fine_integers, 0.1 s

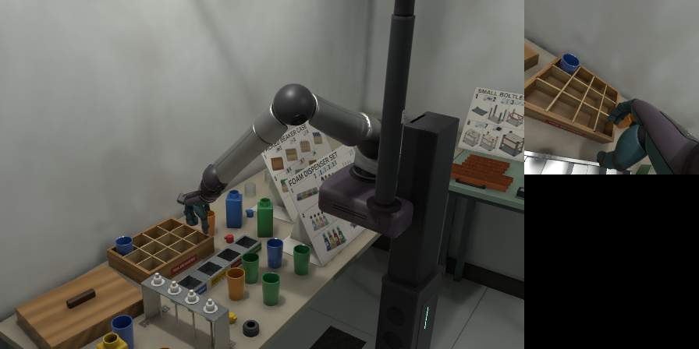R 475 319 147, -2 -8 -100, 98 -19 0, 57, tips 15 11 125, 23 82 126, 6 83 126, -10 40 66, -21 39 59. Base. Camera -638 1313 1026, 59 -68 -43, -76 -65 0
47486,31916,14713,23803,19671,-1060,5651,1526,1099,12481,2346,8210,12565,588,8290,12564,-987,4032,6590,-2099,3881,5943,0,0,0

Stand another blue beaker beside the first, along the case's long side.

44455,29278,14733,25812,17128,-1032,5627,1509,1066,12481,2341,8191,12564,583,8362,12568,-991,4033,6607,-2063,3885,5943,-17,1,0
